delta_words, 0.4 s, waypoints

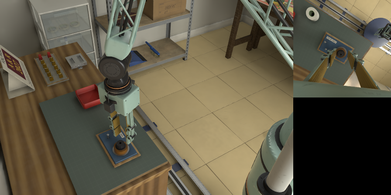R -90 805 693, 1 100 1, 79 0 -61, 52. Camera 921, 0 67 75, 100 0 0

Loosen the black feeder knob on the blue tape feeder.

R left 13 down 30 near 10 tipnear 1
